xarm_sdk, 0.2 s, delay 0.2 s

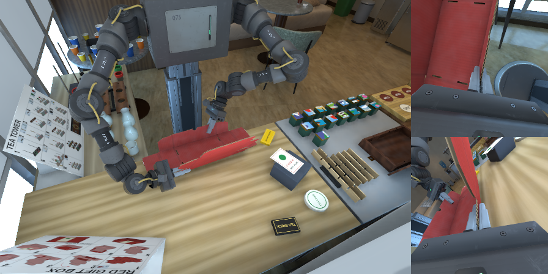R 549 -173 67, -16 95 -27, 92 5 -40, 3. L 354 -5 45, 31 -48 -82, -95 -12 -29, 3. Base. Camera 1017 -266 787, -63 23 -74, 34 94 1
right.set_servo_cartesian([548.9, -172.8, 66.9, -123.6, -61.3, 40.1])
right.set_gripper_position(20)
left.set_servo_cartesian([354.5, -4.6, 44.6, -160.5, -29.6, -92.7])
left.set_gripper_position(21)
base.move(0.0, 0.0, 0.0)

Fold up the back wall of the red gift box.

right.set_servo_cartesian([540.3, -173.3, 50.0, -168.5, -76.4, 85.1])
right.set_gripper_position(0)
left.set_servo_cartesian([360.7, -8.0, 37.2, -160.2, -26.3, -91.1])
left.set_gripper_position(0)
base.move(0.1, 0.0, 0.0)
